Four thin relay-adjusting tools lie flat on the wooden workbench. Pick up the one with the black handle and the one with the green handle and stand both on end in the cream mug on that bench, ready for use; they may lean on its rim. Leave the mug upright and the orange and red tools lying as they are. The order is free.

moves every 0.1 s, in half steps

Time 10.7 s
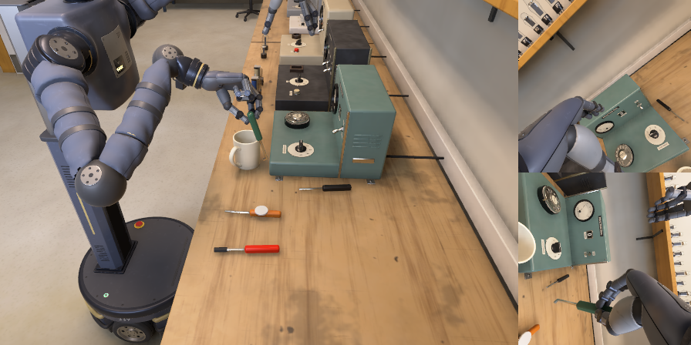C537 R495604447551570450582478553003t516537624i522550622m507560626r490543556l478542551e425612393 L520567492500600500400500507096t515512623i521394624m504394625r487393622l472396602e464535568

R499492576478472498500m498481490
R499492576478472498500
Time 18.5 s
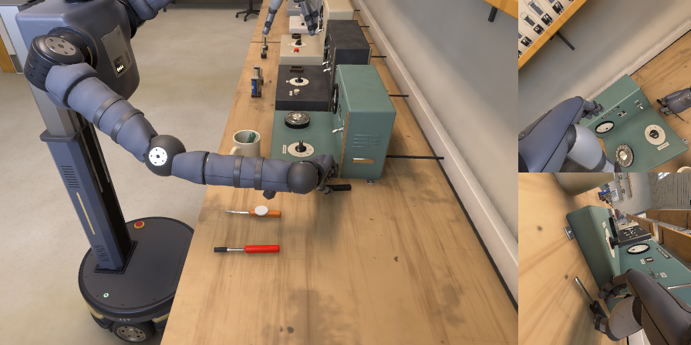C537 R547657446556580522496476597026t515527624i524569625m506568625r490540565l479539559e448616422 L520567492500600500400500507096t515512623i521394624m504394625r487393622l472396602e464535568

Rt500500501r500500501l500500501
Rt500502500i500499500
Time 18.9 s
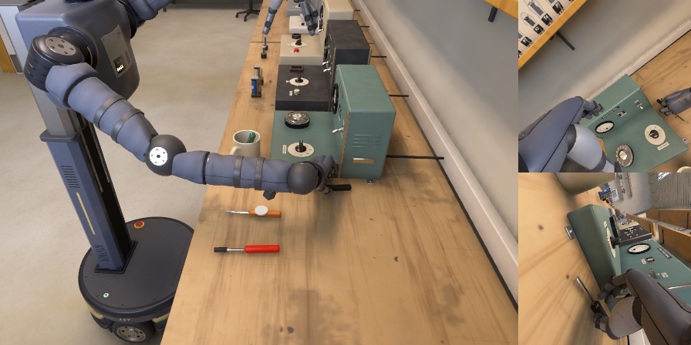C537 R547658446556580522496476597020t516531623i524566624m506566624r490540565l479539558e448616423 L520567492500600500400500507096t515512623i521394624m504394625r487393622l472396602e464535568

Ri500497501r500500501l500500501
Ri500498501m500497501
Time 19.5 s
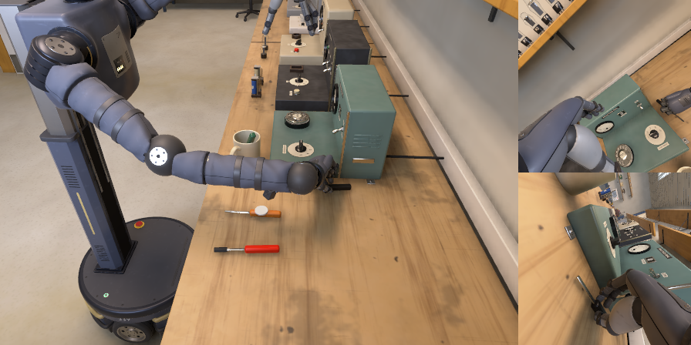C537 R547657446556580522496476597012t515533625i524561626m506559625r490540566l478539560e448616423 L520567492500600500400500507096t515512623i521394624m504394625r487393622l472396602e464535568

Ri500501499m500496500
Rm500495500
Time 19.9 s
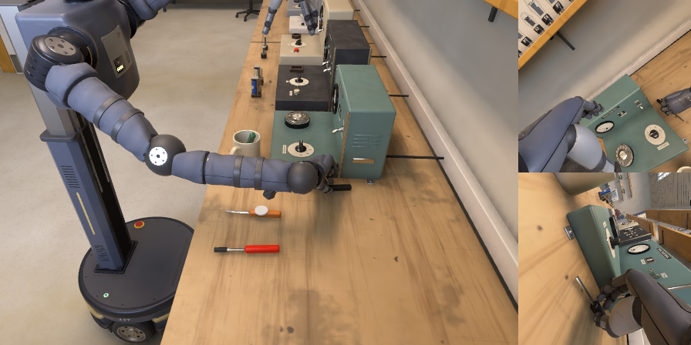C537 R547657446556580522496476597013t515531625i524562625m506556626r490540566l478539560e448616423 L520567492500600500400500507096t515512623i521394624m504394625r487393622l472396602e464535568

Rt500503499m500499499
R500504498500500500500t500508498i499498500m500496498r500500499l501500499
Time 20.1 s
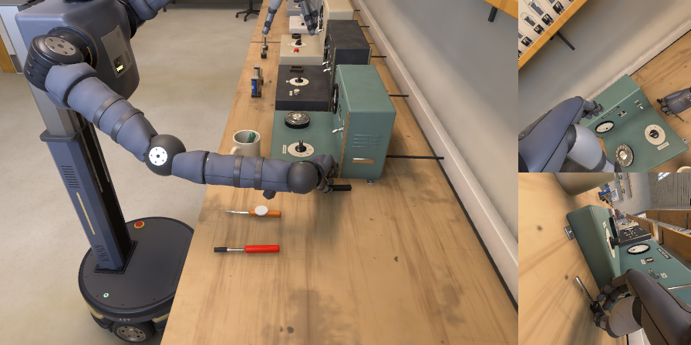C537 R547657446556580522496476597013t515531624i524562625m506556626r490540566l478539560e448616422 L520567492500600500400500507096t515512623i521394624m504394625r487393622l472396602e464535568

Rt501513497i499495499m500494497r500500497l501500497
R500502500t501515496i499494498m500492496
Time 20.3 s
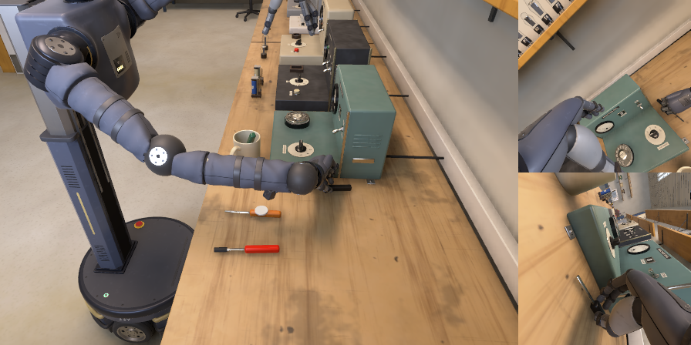C537 R547657446557579523496476597010t515533624i523560625m506557626r490540565l479539558e448616422 L520567492500600500400500507096t515512623i521394624m504394625r487393622l472396602e464535568

R498502500m500491495r500500497l501500497
R492502497500506500500i499495498m499490495r500500497l501500497
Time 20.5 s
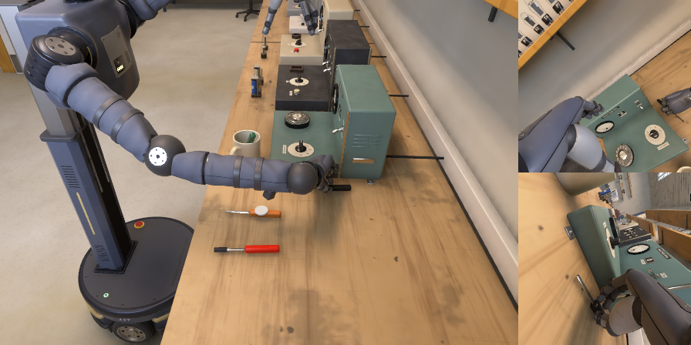C537 R547657446557579522496476597010t515534624i524560625m507557626r490540563l479539557e448616422 L520567492500600500400500507096t515512623i521394624m504394625r487393622l472396602e464535568

R479500494500514500500r500500497
R465500491500520500500m499491496r500500497l500500498
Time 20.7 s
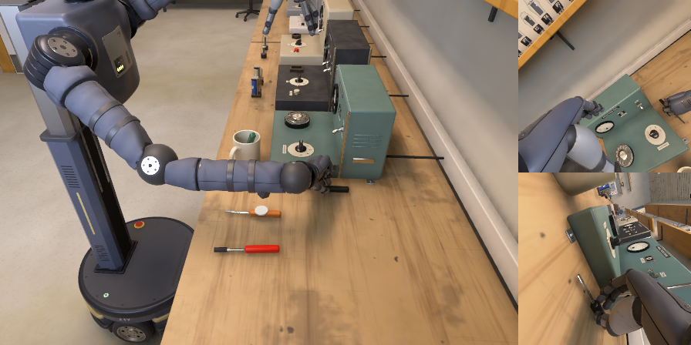C537 R545657445558579518502476597010t515533624i523560625m506556626r490540561l479539555e443620420 L520567492500600500400500507096t515512623i521394624m504394625r487393622l472396602e464535568

R453500490500526500500m500490496r500500497l500500498
R445500489500530500500
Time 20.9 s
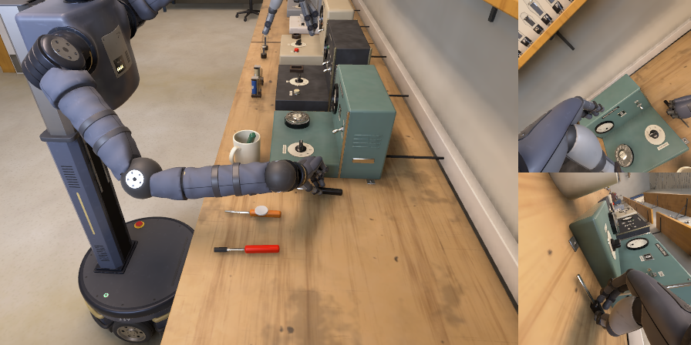C537 R539657444560579512513476596010t515533624i523560625m507556626r490540559l479539554e435626415 L520567492500600500400500507096t515512623i521394624m504394625r487393622l472396602e464535568

R445500489500532500500r500501497l500501498e414534451
R455502490500526502500
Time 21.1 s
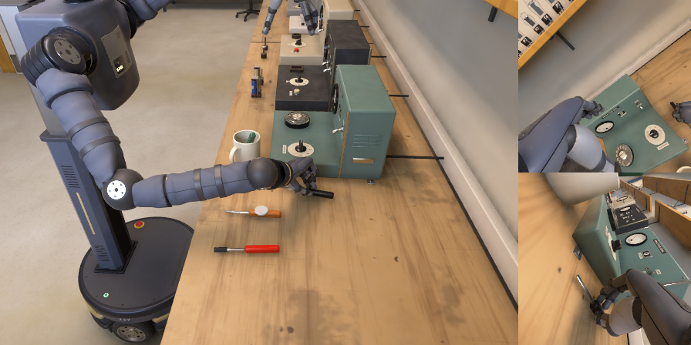C537 R533657442561579505524476594010t516533624i523560625m507556626r491540558l479540553e425630409 L520567492500600500400500507096t515512623i521394624m504394625r487393622l472396602e464535568

R469502495502516502500t500510497i500496499m499493497r500501499
R486502497502508500500t500504499i500499500m500498499r500499501l500499501
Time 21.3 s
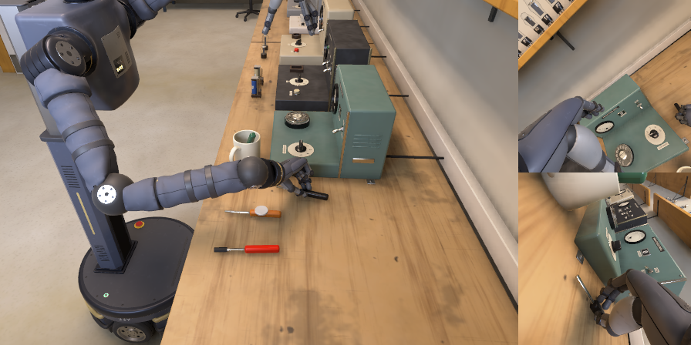C537 R531657441561579502528475593010t516533624i524560625m507556626r491541557l479540552e420631407 L520567492500600500400500507096t515512623i521394624m504394625r487393622l472396602e464535568

Rt500499500i500501500m500501500l500499501
Rt500498500i500502500m500502500
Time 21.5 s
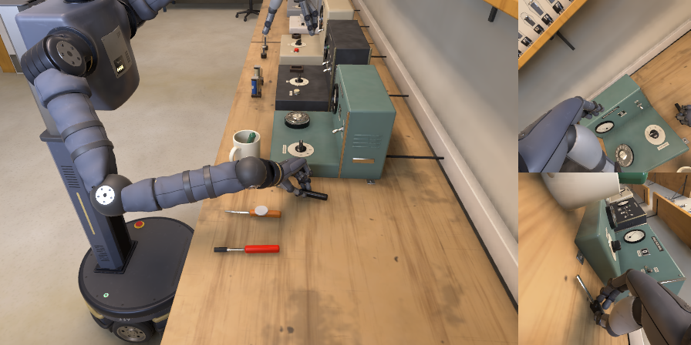C537 R531657441561579502529475593012t516532624i524561625m507557626r491540558l479539553e419631406 L520567492500600500400500507096t515512623i521394624m504394625r487393622l472396602e464535568

Rt500496500i500503500m500504500
Rt500496500i500504500m500505500
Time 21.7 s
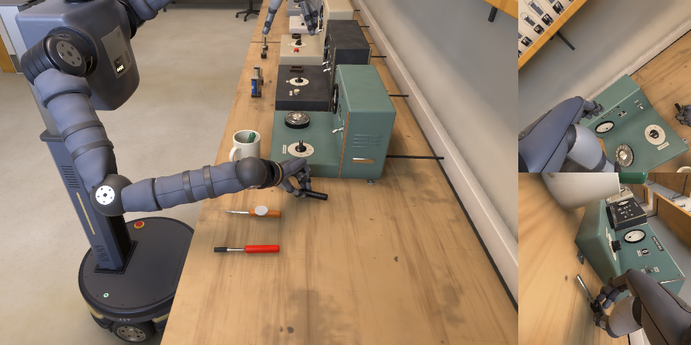C537 R531657441561579502529475593015t515530624i524563625m507559626r491540558l479539553e419631406 L520567492500600500400500507096t515512623i521394624m504394625r487393622l472396602e464535568

Rt500493500i500508500m500514499r500500503l500500503
Rt500495500m499513499
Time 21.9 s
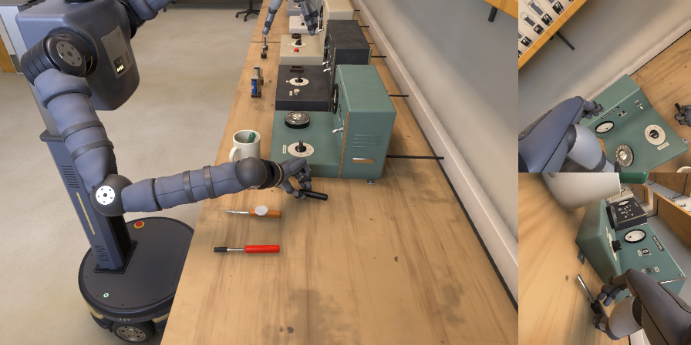C537 R531657441561579502529475593025t515527624i524568625m507566625r491539560l478539554e419631406 L520567492500600500400500507096t515512623i521394624m504394625r487393622l472396602e464535568

Ri500503500m499507499l501499503
Rr499501504l501499503
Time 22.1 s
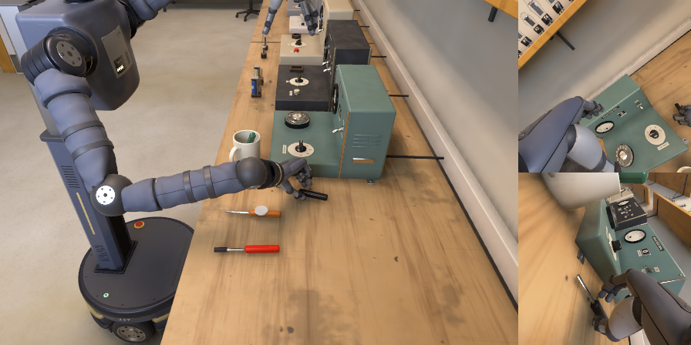C537 R531657441561579502529475593030t515525624i524570625m506571625r491539562l479539556e420631407 L520567492500600500400500507096t515512623i521394624m504394625r487393622l472396602e464535568

R500496500t500498500i500501500m500500501
R504490500499500506500r500501503
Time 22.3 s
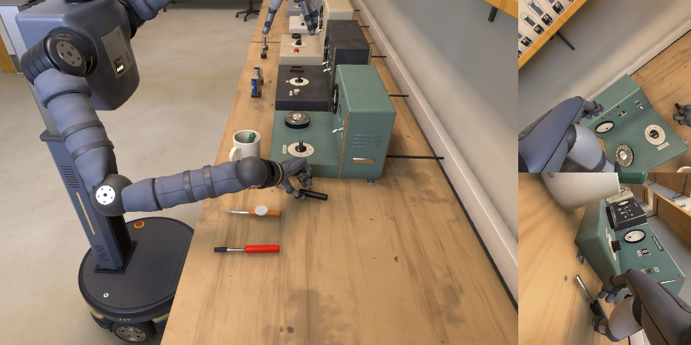C537 R531657441560580502529476593031t515524624i524570625m506571625r490540564l479538558e420631406 L520567492500600500400500507096t515512623i521394624m504394625r487393622l472396602e464535568

R510484499497500512500r500500502l500500501
R518480496496498520500m500500499
